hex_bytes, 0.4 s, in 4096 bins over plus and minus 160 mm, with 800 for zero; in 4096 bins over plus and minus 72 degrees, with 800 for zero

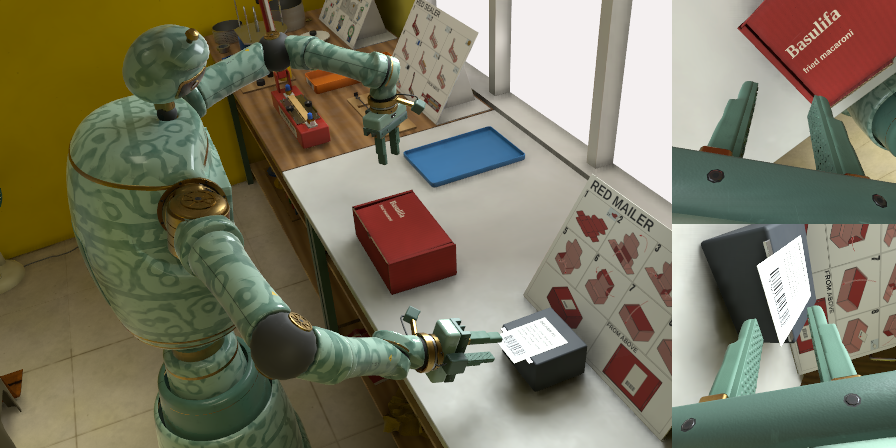R 164 967 916, 88 35 32, 33 -94 12, 36. L 19 846 1443, 1 100 -1, -62 0 -79, 40. Base. Camera 1845, -7 58 81, 99 13 0

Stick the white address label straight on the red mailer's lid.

8217F191A7F27FC802AC6800800800800800800A28800800800
